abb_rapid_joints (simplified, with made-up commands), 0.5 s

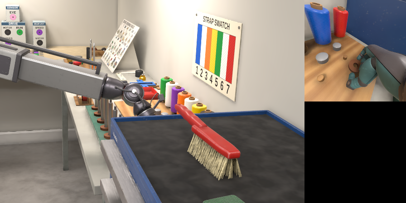R joints 17 77 247 -30 -44 80, 840 -293 8, 35 9 -93, 27 -96 0, 28, tips 17 15 107, 16 80 107, 6 36 87, -9 32 78, -18 32 70. Torso joints 607. Base. Camera 404 -1589 589, 26 92 -28, 96 -26 4
MoveAbsJ [17.1,77.4,247.4,-30.3,-44.4,80.2], v10, fine, tool0;
g_MoveTo 27.8;
Set_thumb [16.7,15.4,107.0];
Set_index [15.8,80.3,107.0];
Set_middle [5.8,36.0,86.8];
Set_ring [-8.7,31.7,78.4];
Set_little [-18.0,32.2,69.8];
Set_torso [607.5];
Set_base [0.0,0.0,0.0];

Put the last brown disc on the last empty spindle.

MoveAbsJ [17.1,77.1,247.9,-30.5,-44.3,80.4], v10, fine, tool0;
g_MoveTo 14.1;
Set_thumb [17.1,25.3,104.2];
Set_index [16.6,71.9,105.4];
Set_middle [5.8,36.0,86.5];
Set_ring [-9.1,31.2,77.3];
Set_little [-17.8,32.3,70.0];
Set_base [0.1,0.0,0.0];
